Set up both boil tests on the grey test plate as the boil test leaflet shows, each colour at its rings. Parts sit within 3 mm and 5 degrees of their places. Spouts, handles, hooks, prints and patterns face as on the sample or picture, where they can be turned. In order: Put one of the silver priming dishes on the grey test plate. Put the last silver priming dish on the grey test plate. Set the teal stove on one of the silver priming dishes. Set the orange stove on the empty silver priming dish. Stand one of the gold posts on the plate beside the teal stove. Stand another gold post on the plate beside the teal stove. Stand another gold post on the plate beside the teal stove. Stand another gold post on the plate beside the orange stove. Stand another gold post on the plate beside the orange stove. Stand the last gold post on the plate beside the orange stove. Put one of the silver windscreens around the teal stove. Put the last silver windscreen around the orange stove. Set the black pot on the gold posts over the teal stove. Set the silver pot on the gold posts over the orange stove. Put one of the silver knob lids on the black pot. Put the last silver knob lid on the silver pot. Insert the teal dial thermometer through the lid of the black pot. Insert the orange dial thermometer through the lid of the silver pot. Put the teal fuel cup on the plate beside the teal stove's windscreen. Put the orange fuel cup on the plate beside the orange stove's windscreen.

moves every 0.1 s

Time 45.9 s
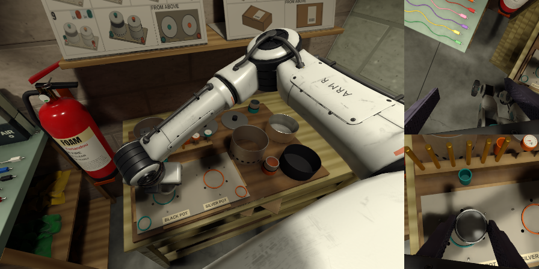C547 R469628313500594534600500502063e531534325 L387546253500600500563500578128e375511186 E474547

R489516488
R495510495
hold
hold
R500499500
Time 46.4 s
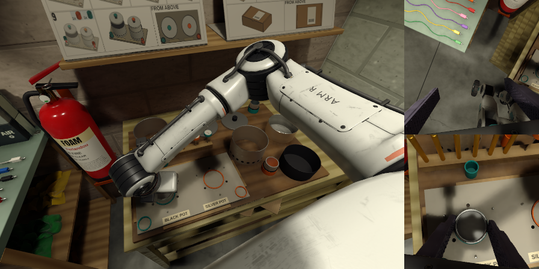C547 R467632311499594534600500502063e527538323 L387547253500600500563500578128e375511186 E474547

hold
hold
R501504499
R501508499
R501509499
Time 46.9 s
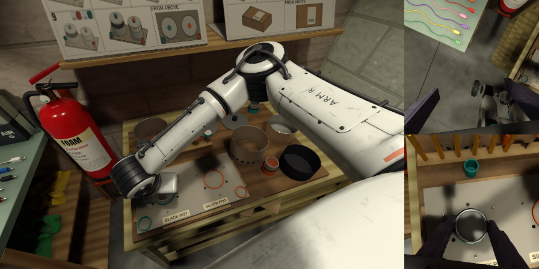C547 R467633311499594534600500502063e526539323 L387546253500600500563500578128e375511186 E474547

R500508500
hold
R500501500
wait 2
R500501500500500500516
hold
